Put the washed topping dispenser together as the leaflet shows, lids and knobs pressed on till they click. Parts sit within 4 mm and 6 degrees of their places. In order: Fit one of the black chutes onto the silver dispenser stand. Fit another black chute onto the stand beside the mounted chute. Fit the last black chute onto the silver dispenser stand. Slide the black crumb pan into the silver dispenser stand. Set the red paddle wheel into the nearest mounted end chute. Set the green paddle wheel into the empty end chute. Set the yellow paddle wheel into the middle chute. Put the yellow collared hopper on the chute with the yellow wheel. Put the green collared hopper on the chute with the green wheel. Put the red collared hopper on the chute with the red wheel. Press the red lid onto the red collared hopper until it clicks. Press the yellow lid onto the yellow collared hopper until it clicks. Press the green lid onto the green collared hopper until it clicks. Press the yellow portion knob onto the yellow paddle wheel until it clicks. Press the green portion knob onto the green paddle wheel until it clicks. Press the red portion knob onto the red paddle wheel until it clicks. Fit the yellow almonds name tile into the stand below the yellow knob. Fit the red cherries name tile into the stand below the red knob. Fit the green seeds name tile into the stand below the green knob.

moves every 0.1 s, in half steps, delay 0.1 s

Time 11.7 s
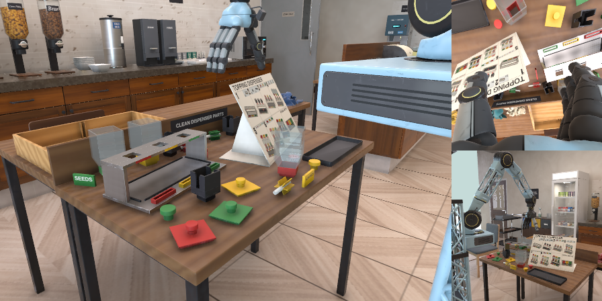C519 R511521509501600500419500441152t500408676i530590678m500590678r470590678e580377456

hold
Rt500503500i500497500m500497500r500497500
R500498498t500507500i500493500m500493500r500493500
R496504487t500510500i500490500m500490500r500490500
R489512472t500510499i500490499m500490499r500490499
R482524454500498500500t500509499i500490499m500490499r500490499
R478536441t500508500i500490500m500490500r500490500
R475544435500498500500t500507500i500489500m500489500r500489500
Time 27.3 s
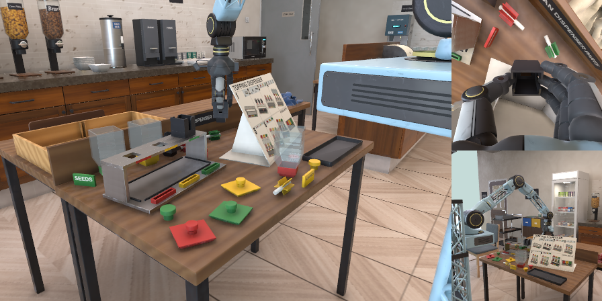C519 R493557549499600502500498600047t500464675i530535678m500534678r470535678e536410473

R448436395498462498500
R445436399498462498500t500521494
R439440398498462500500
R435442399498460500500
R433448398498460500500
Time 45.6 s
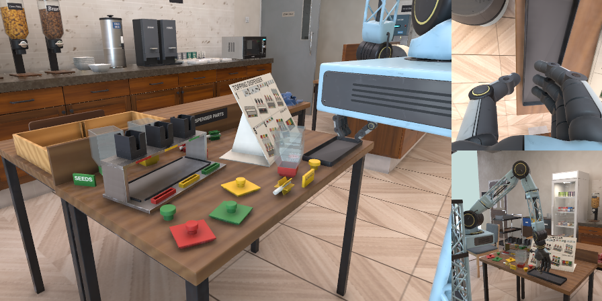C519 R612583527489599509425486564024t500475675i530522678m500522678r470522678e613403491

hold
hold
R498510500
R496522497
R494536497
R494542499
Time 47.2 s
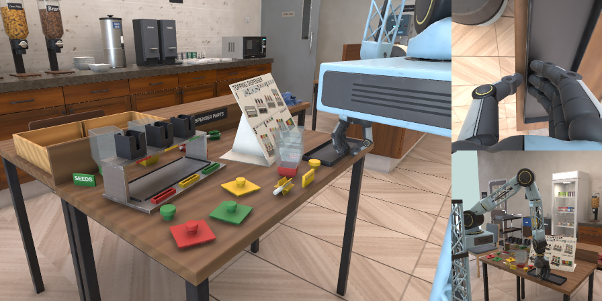C519 R611598527490599509425487564009t500481675i530515678m500513678r470513678e626416499

Rt500503501i500494500m500495500r500495500
Rt500504501i500494500m500495500r500495500
R500510498t500499500i500494499
R500504498t500509496i500493497m500495498r500495498
R500492498t500520490i500489495m500490495r500490495
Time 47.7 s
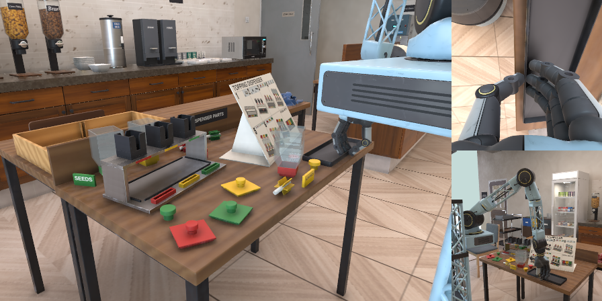C519 R611598527489599509425486564001t500484676i530510678m500508678r470508678e627416499

R498460498502500500500t500529484i500486493m500486492r500486492
R492424497502498502500t500527485e442430461
R477396492502496502500i500486494m500485493r500485493
R459382491502496502500i500486493
R444384482502496502500t500525487
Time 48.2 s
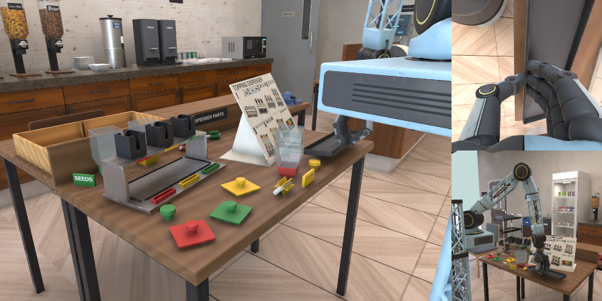C519 R608582526488599510424484563000t500487674i530508677m500507677r470507677e612399488

R433390476502496502500i500485493
R418402471502496502500
R406408469e434434407
R399416463499498504500e459440409
R395422461499496504500e475448412
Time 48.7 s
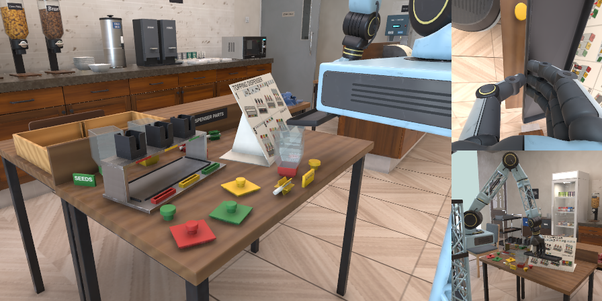C519 R588556519486598511422482561000t500487674i530508677m500507677r470507677e594380465

R392430458e481454415
R388436453502498502500e484460420
R387440451502498502500e489466425
R387444449501498504500e492472431
R391450450e495478440
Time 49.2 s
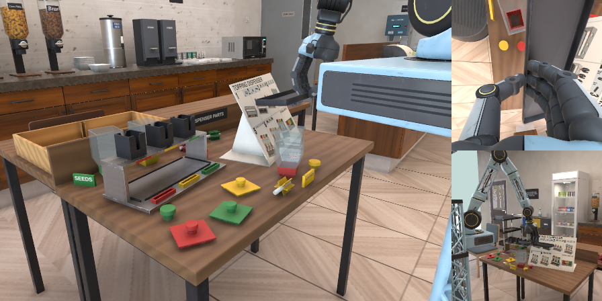C519 R561540508484598512421480558000t500487674i530508677m500507677r470507677e589370444

R397454451499498504500e492482446
R399458451e483486450
R399462451501498504500
R398466447
R400472443
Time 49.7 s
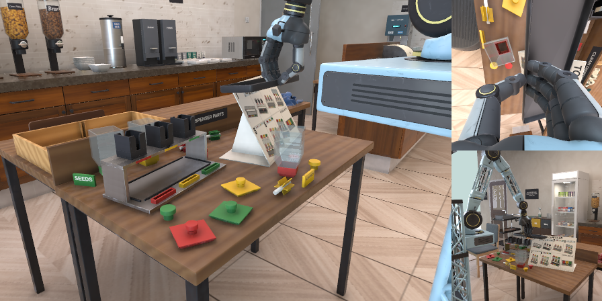C519 R534529495482598512421478557000t500487674i530508677m500507677r470507677e583366431

R399476443500498502500
R399484441502498502500
R398492437501498504500
R401504431501496504500
R407516430
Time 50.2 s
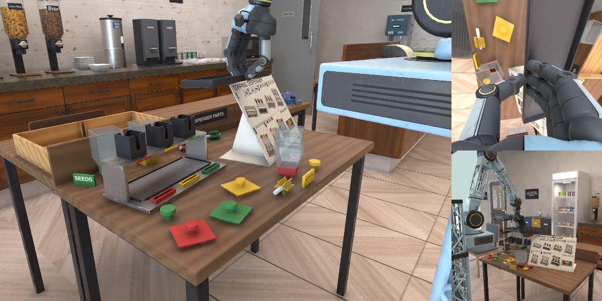C519 R509525480481597513420477556000t500487674i530508677m500507677r470507677e574366424

R417534430501498504500
R429554432501498504500
R449578436501496504500
R466598439
R485616447501498504500
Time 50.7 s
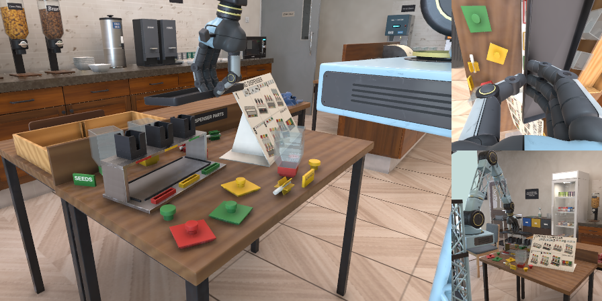C519 R490538463479597514419475554000t500487674i530508677m500507677r470507677e553373424

R498624453501498504500
R509626461
R516622468502498502500
R519616475502498502500
R517610485502498502500
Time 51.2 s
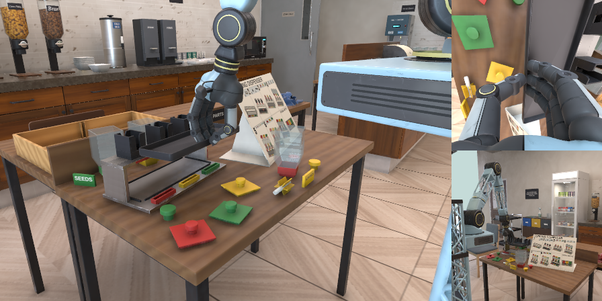C519 R491569452478596514419473552000t500487674i530508677m500507677r470507677e524392428

R509588494502498502500t500524488i500484492m500484492
R499550504
R488514510
R483500513
R484498511
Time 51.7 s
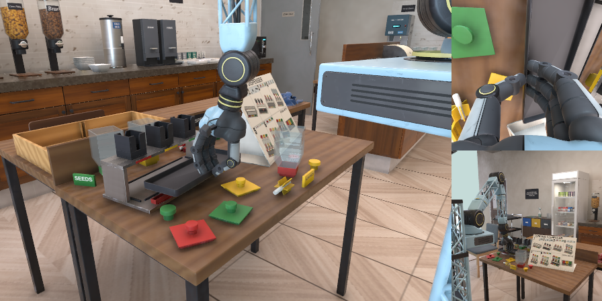C519 R490584452476596515419472551000t500487674i530508677m500507677r470507677e514403432

R489498506
R498498502
hold
hold
hold
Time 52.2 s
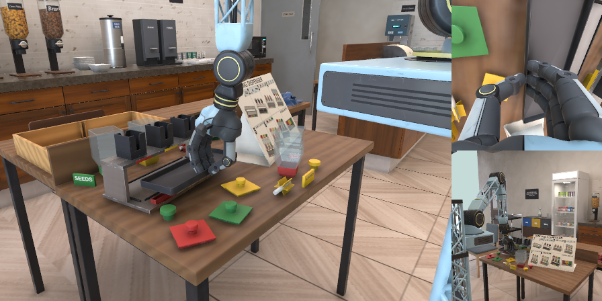C519 R488584453476596515419472551000t500487674i530508677m500507677r470507677e514403432

R491498506501500504500
R477500516503500507500
R463502526505500507500
R454504530505500507500
R452510530
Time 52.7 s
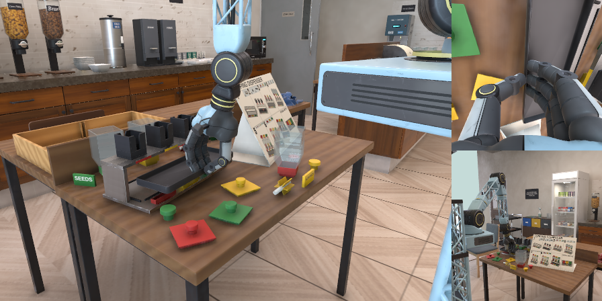C519 R483585457473595517420468550000t500487674i530508677m500507677r470507677e513405433

R456518529
R472526519502500502500
R486528508
R498522502
R500516502t500518491i500488494m500488494r500488494
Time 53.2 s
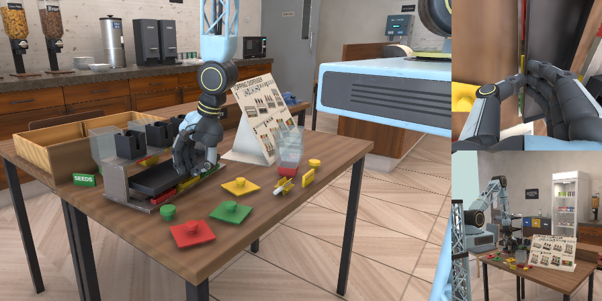C519 R475590462472594518420467550000t500487674i530508677m500507677r470507677e508412436

R500508502t500506497i500496498m500496498r500496498
Rt500499500i500501500m500501500r500501500
hold
Rt500499500
Rt500499500i500500499m500500499r500500499
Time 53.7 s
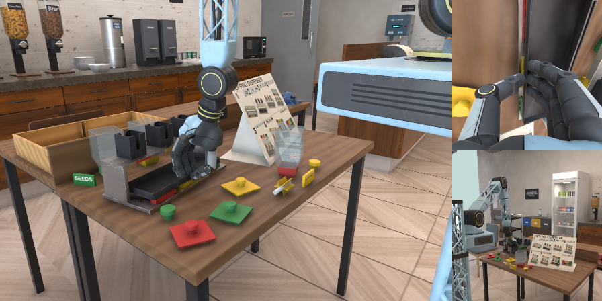C519 R475592462471594518420466550000t500486674i530510678m500510678r470509678e508412436

Rt500497500i500502499m500502499r500502499
Rt500496500i500503499m500503499r500503499
Rm500503500r500503500
Rt500498500i500501500m500501500r500501500
Rt500499501i500503501m500504501r500504501
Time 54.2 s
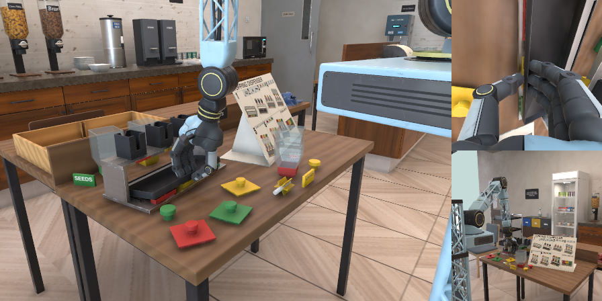C519 R475592462471594518420466550007t500482674i530513676m500512677r470512677e508413436

Ri500503501
Rt500500501i500503501
Ri500502501
Rr500501500
Rm500501500
R500494500505500507500r500501500
R500490500509500516500
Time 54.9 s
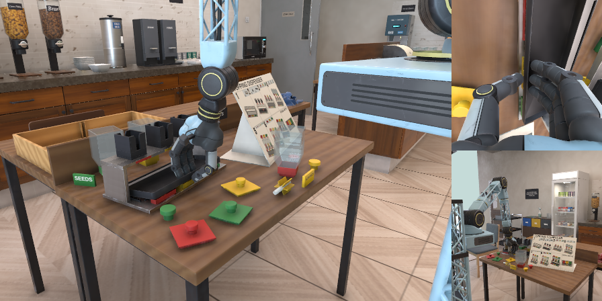C519 R475592462471594518420466550011t500481675i530516678m500516678r470516678e507413436

R500490500514500523500
R498494502516500525500
R495496503517500528500
R491496504517500528500
R486498508514500523500
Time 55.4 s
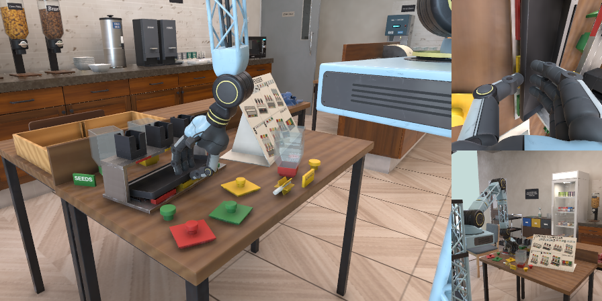C519 R474590463453583529430444544012t500481675i530516678m500516678r470516678e502418432

R484500511511500516500
R481502513506500509500t500500501
R479504513503500505500
R482504511
R484506509
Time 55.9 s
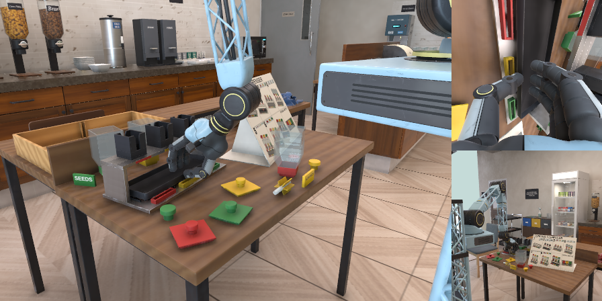C519 R469590466445576535436435540012t500481676i530516678m500516678r470516678e499423432

R488504508
R493502505
R502500500
R507498495t500500499
hold
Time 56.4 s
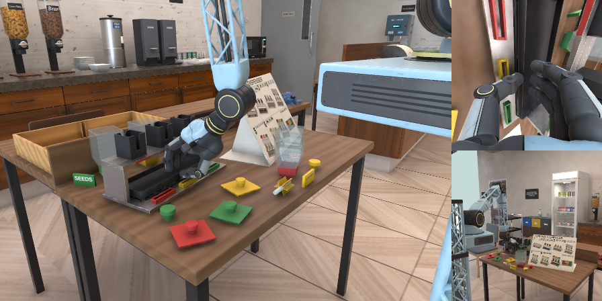C519 R467591467444576535436435540012t500481676i530516678m500516678r470516678e499423433

R502498498
hold
hold
R500500502
R497502504
R493502503
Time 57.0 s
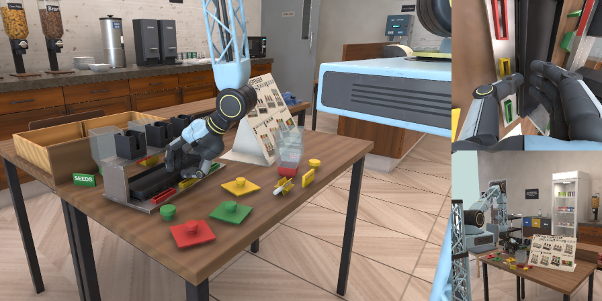C519 R468590467444576535436435540012t500481675i530516678m500516678r470516678e499423433

R493502503
R495500503
R497500504
R502498500
R507496495
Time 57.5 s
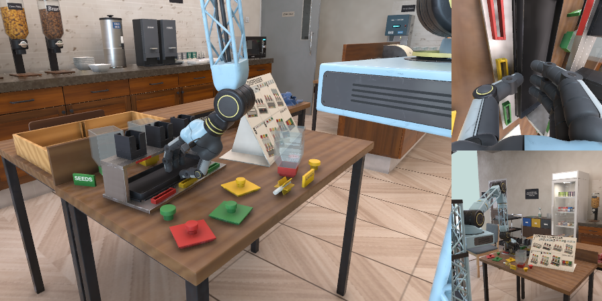C519 R467591467445576535436435540012t500481675i530516678m500516678r470516678e499423433

Re499496492
hold
hold
hold
R504494499
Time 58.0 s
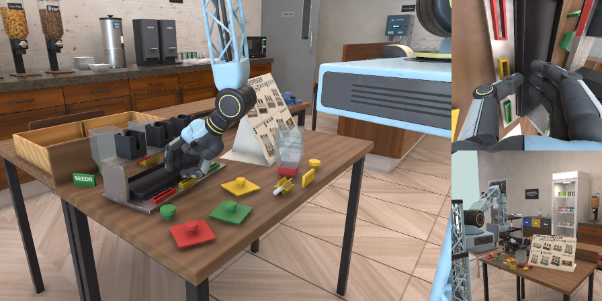C519 R467590467444576535436435540012t500481675i530516678m500516678r470516678e499423432

R507486495498500500500t500498500i500503500m500502500r500502500
R514470492496504499500t500494500i500506500m500506500r500506500
R520452491492508499500t500491500i500510500m500509500r500509500
R528432493484516499500t500489500i500511500m500511500r500511500
R533420496476522498500t500488500i500512500m500512500r500512500
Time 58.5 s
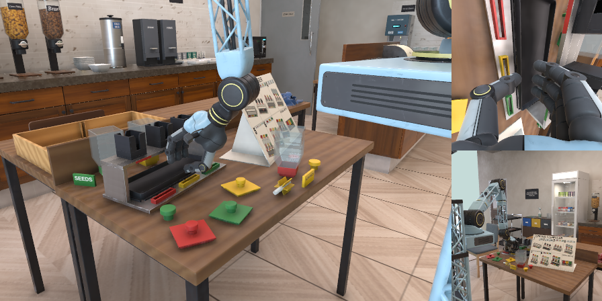C519 R471581465447578533438438547027t500474676i530525678m500524678r470524678e506412432

R533414510472528499500t500488500i500512500m500512500r500512500
R530416524468532496500t500487500i500512500m500512500r500512500
R524428535468532496500t500487500i500512500m500512500r500512500
R518438546470530495500t500487500i500512500m500512500r500512500e594438531
R513450553472528495500t500488500i500512500m500512500r500512500e583456535
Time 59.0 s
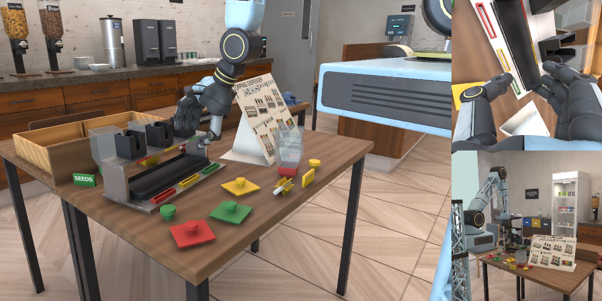C519 R479562471457586525453454576063t500456676i530542678m500542678r470542678e532390439

R508458558475526493500t500488500i500512500m500512500r500512500e577470546
R507464560477526494500t500488500i500512500m500512500r500512500
R502468567477526494500t500488500i500511500m500511500r500511500
R499470575477528494500t500491500
R497474587475530493500
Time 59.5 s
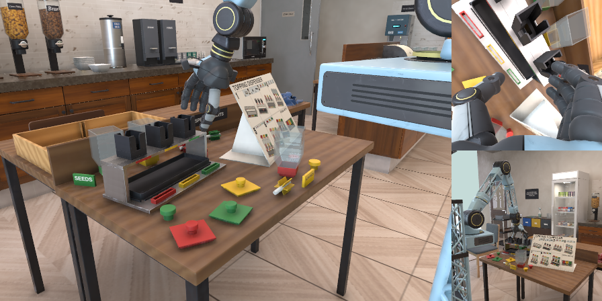C519 R480553486467593516472474592095t500440676i530559678m500559678r470559678e549385451

R495478597475532491500m500502500r500502500
R493482604475534489500
R489488608478534488500
R487494607480536488500
R483504603484538487500
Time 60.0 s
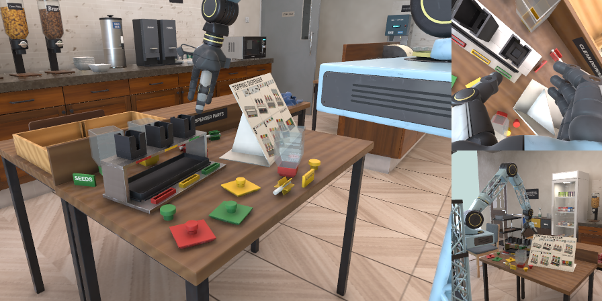C519 R478549512478598504500496600099t500438676i530560678m500560678r470560678e552392465

R478514598488538488500
R472530586492540486500
R468546577494542487500
R464562567496544487500
R461572560498544487500
